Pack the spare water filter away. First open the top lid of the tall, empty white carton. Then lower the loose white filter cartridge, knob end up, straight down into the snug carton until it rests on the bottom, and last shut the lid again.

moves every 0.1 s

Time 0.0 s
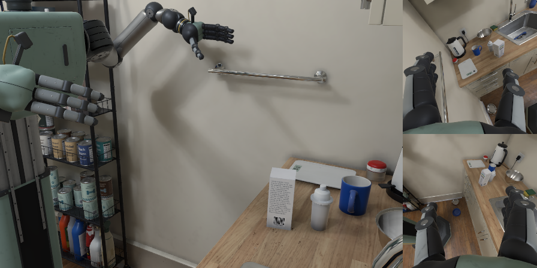C518 R434540413566545560572483433126t500425645i523574647m500574647r477574647e323548372 L508524574570536439429542444126t500576645i523426647m500426647r477426647e399542637

R499499500 L499499500
Li500498499r500498499
Li500490495r500490495
R498500501 L498499501i500486493r500486493
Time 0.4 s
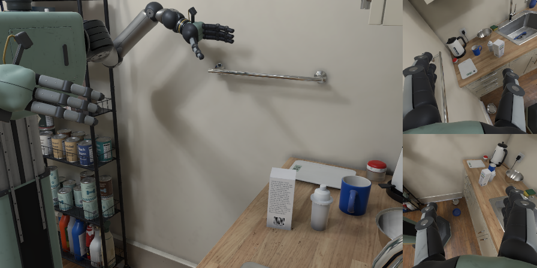C518 R434540413566545560572483433126t500425645i523574647m500574647r477574647e324547372 L508524574570536439429542444126t500576645i523421644m500426647r477421644e400542637

Li500480489r500480489
Li500484491r500484491
Li500487491r500487491
Li500491492r500491492
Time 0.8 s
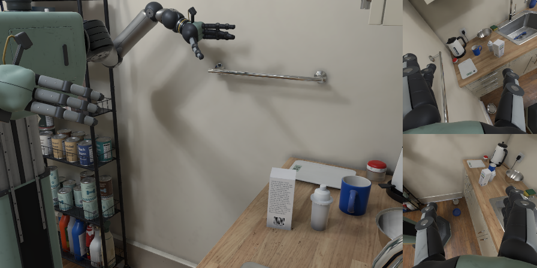C518 R434540413566545560572483433126t500425645i523574647m500574647r477574647e323548372 L508524574570536439429542444126t500576645i523403634m500426647r477403634e399542637

hold
Li500496496r500496496
R499502500 L499502500
R499509500e500509500 L499509500i500499500r500499500e500510500
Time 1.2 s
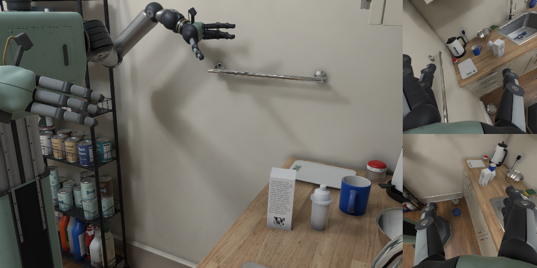C518 R434541413566546560572483433126t500425645i523574647m500574647r477574647e323548372 L508525574570536439429542444126t500576645i523398629m500426647r477398629e399542637

R499517500e500518500 L498517500e500519500
R498523501e500524501 L498523501e499523500
R498523501e499524501 L499524500e497522499
R499523501e499523501 L499523500e498522500
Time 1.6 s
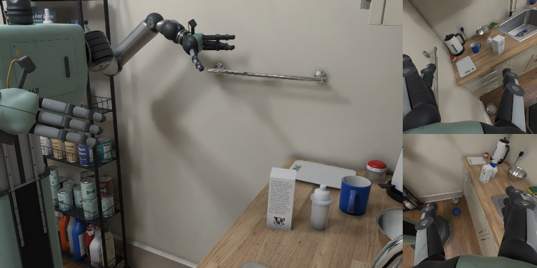C518 R434552413566545560572483433126t500425645i523574647m500574647r477574647e323557372 L508536574570536439429542444126t500576645i523397629m500426647r477397629e399551637

R499517500e501519499 L498517501e501520500
R499509500e501512498 L498509501e504514501
hold
L499499500
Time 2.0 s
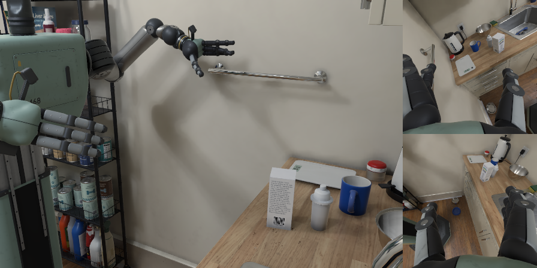C518 R434555413566545560572483433126t500425645i523574647m500574647r477574647e324563372 L508539574570536439429542444126t500576645i523398629m500426647r477398629e400557637

hold
hold
hold
Re496496500
Re491489499
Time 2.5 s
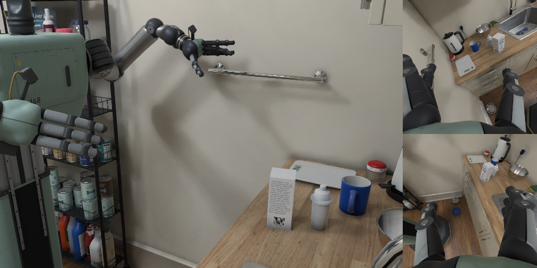C518 R434555413566545560572483433126t500425645i523574647m500574647r477574647e323562372 L508539574570536439429542444126t500576645i523398629m500426647r477398629e399557637

Re488485499
R500502502500501500500t500502500i500498500m500498500r500498500e490486499 L500501497501502499500t500498500m500503500
R508510507501503501500t500506500i500494500m500494500r500494500 L504506487506506497500t500494500m500506500
R518519513502505502500t500509500i500491500m500491500r500491500 L508511476512511495500t500491500m500509500
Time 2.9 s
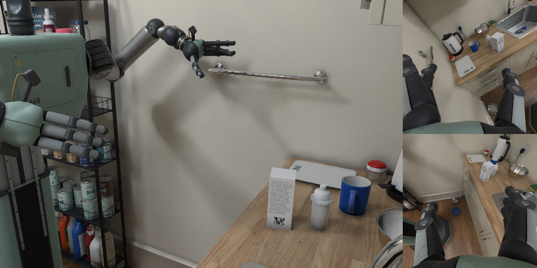C518 R436557414567546558571484432126t500427645i523571647m500571647r477571647e320557371 L508540571568537437428546448126t500573645i523398629m500429647r477398629e401556638

R528527517503507503500t500510500i500490500m500490500r500490500 L512515466516516494500t500489500m500510500
R535533521503509504500t500510500i500490500m500490500r500490500 L515518459519519493500t500490500m500511500
R538534524503509504500t500508500i500489500m500489500r500489500 L515518458519519492500t500492500m500511500
R539534527503510504500t500507499i500496499m500496499r500496499 L514518457520519492500t500493500m500511500
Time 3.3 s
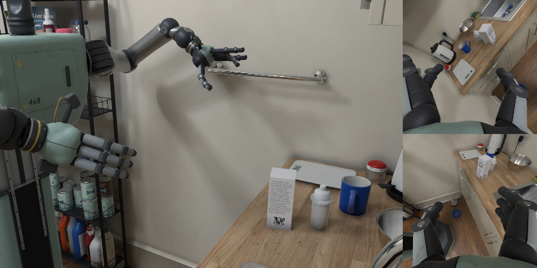C518 R451571423571547553563491423103t500438646i523559647m500559647r477559647e332566371 L514548554555548432424563483103t500562646i523398629m500442647r477398629e417546639

R538532528503510504500t500506499i500496499m500496499r500496499 L513518458520519492500t500494500m500511500
R539530530503512502500t500500501i500498500m500498500r500498500 L512518457520520492500t500494499m500504500
R540526531502515498500t500495500i500499500m500499500r500499500 L513517458519519493500t500493499m500504500
R541523533501518494500t500498499i500499500m500499500r500499500 L513517457519519492500t500492499m500502500
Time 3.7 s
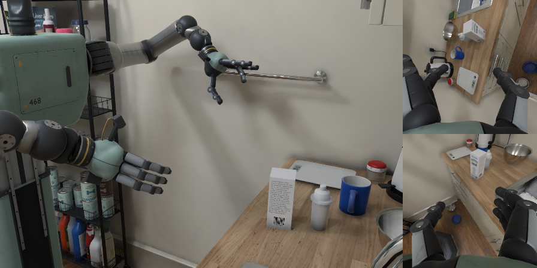C518 R469584435578547542549496413097t500440646i523555647m500555647r477555647e351582377 L521556536542563435433570525088t500555645i523398629m500450647r477398629e441535633

R542519534501520492500t500504499 L513517457519519492500t500498501m500511500
R541517534501520492500t500513501i500494501m500494501r500494501e526548549 L512516458519519492500t500504500m500500499
R535514529501517494500t500502500i500499500m500499500r500499500e520539548 L510514464517516493500t500501500m500499500
R529512525501514495500t500501500i500501500m500501500r500501500e514536551 L508512469514514494500t500496500m500496500e537486466
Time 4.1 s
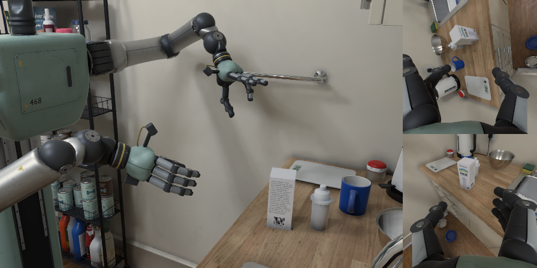C518 R487592448590538520524494403088t500446646i523552647m500552647r477552647e363601396 L527564518533576444453565560083t500555645i523398629m500454646r477398629e464529619

R528511524501514495500i500502500m500502500r500502500e512535557 L507511470513513494500
R526511521501513495500e517524548 L507509472513512494500t500496500
R526512521501513495500e525512536 L507510473513512495500
R528513521501513495500e534505535 L508511470513512495500
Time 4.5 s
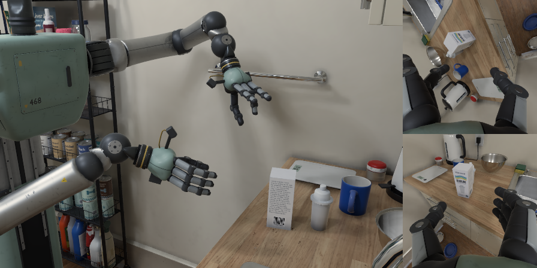C518 R500597459595532503505495400092t500444645i523554647m500554647r477554647e371611416 L530569506529583453472554579080t500550645i523398629m500452647r477398629e477524603

R534514524501515495500e542500544 L510513466515514494500
R539516529502517494500e548497557 L511516461517517493500e525479443
R541518530502518493500e547493565 L512516457518519492500e521471436
R538521527502518493500e544486562 L512516458519519492500e515474432
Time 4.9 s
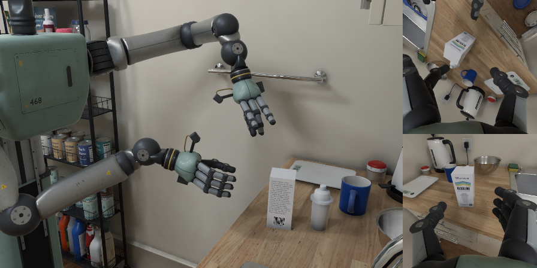C518 R516604470595525482482498402092t500444645i523554647m500554647r477554647e389610437 L536577490528590468497534594080t500550645i523398629m500452647r477398629e487515580

R532524518501512495500e536482540 L511515458519518492500e510476428
R525528506500505498500e524485517 L511515459518518492500e504482428
R517527496e515489503 L508511466514515493500e500491441
R512521496e510492501 L505509474511511495500
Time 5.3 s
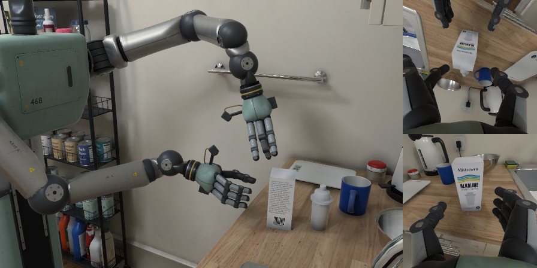C518 R528616474594521471471500404092t500444645i523554647m500554647r477554647e401604448 L541584473532594484525508597080t500550645i523398629m500452647r477398629e489507551

R506511498e506496502 L502504488506505497500
L499501497
hold
hold
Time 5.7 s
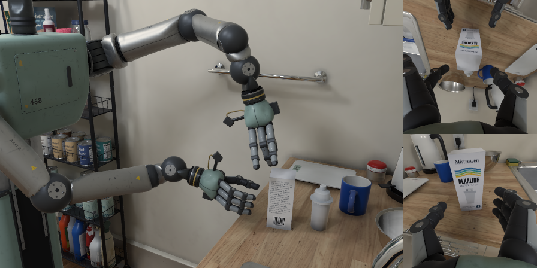C518 R530619473594521472471500404092t500444645i523554647m500554647r477554647e402603448 L542585470533594488529502596080t500550645i523398629m500452647r477398629e488507545

hold
R499499498
hold
R498498498 L497499498
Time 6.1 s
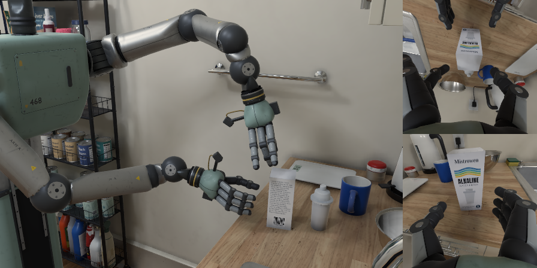C518 R530619473594521472471500404092t500444645i523554647m500554647r477554647e402604448 L542585470533593488529502596080t500550645i523398629m500452647r477398629e488507545

hold
R498498499
hold
hold
R509503496t500503500 L500506499t500501500m500501500
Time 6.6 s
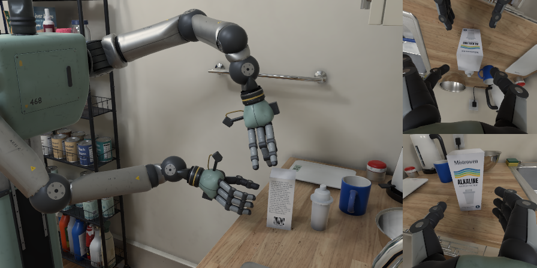C518 R530618473594521472471500404092t500444645i523554647m500554647r477554647e402604447 L541585469533593488529502596080t500550645i523398629m500452647r477398629e488507545

R519507493t500506500i500496500m500496500r500496500e515488503 L501514498500500499500t500497500m500503500
R526509492e522481501 L502516498t500498500m500505500
R527509491i500494500m500494500r500494500e522478500 L502511498t500499500m500501500
R522507493501499500500e520481502 L500505499t500501500m500501500
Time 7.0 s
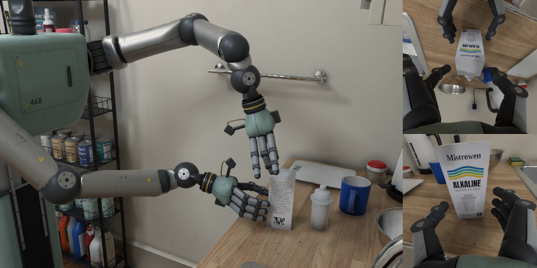C518 R541622470594521472471500404084t500449645i523550647m500550647r477550647e409597448 L543591469534593488529502596076t500548645i523398629m500456647r477398629e489510544

R515505495i500496500m500496500r500496500e515485503 L498500500t500497500i500501501m500505500r500501501
R507502497i500496500m500496500r500496500e509490503 L497498500t500500499i500500499m500499500r500500499
Rt500502500i500496500m500496500r500496500 Lt500499500m500501500
Rt500503500 Lt500499500m500498500
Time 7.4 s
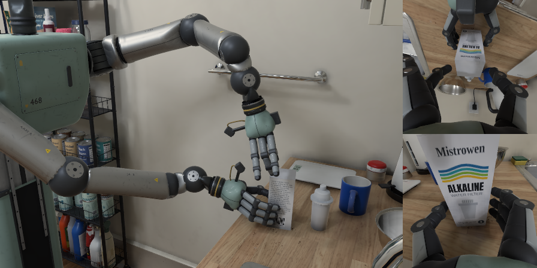C518 R546624468594521473472501404079t500449645i523546647m500546647r477546647e413593449 L543591469534593488529502596074t500548645i523400631m500456647r477400631e489510544

Rt500505500i500497500m500497500r500497500 Lt500499500
R499499499t500508500i500494500m500494500r500494500 Li500498498r500498498
Rt500511500i500491500m500491500r500491500 Lm500499500
Rt500510500i500495500m500495500r500495500 Li500498498r500498498
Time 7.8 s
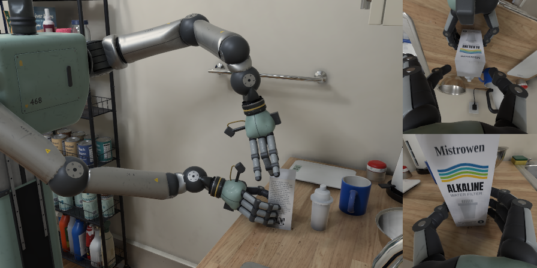C518 R546624468594521473472500404067t500456645i523540647m500540647r477540647e413593449 L543591468534593488529502596074t500547645i523402633m500456647r477402633e489510544

Rt500504500i500495500m500495500r500495500 Li500495496r500495496
Rt500501500i500499500m500499500r500499500
Rt500504499i500497499m500497499r500497499
Rt500505499
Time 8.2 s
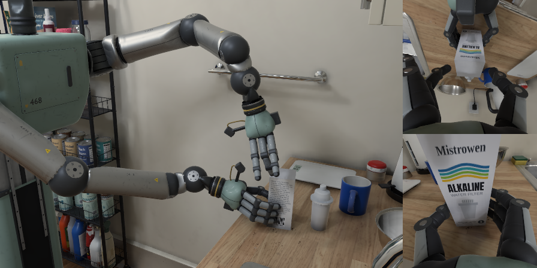C518 R546624468594521473472500404062t500458645i523538647m500538647r477538647e413593449 L543591469534593488529502596074t500547645i523399631m500456647r477399631e489510544

Rt500506499
Rt500506499i500497500m500497500r500497500
hold
hold
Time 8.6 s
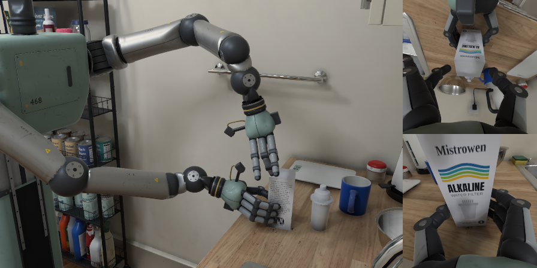C518 R546624468594521473472500404061t500459645i523538646m500538646r477538646e413593449 L543591469534593488529502596074t500547645i523398630m500456647r477398630e489510544

hold
R498498500 L498499500
R498498501 L498498501
R498498501
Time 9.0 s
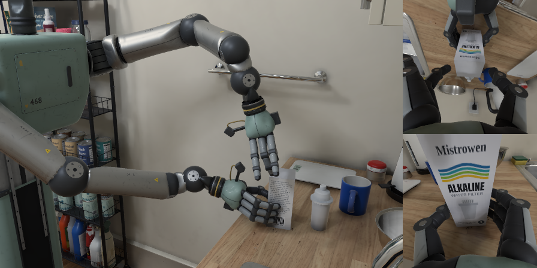C518 R546624468594521473472500404061t500459645i523538647m500538647r477538647e413593449 L543591469534593488529502596074t500547645i523398630m500456647r477398630e489510544

hold
L498499500
hold
hold
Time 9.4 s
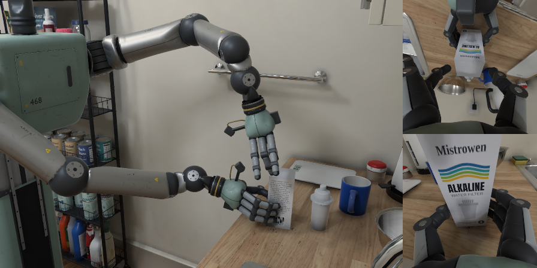C518 R546624469594521473472500404061t500459645i523538647m500538647r477538647e413593449 L543591469534593488529502596074t500547645i523398630m500456647r477398630e489510544

hold
R490496493 L490497494
R480494486 L480494487
R471495479 L471494479
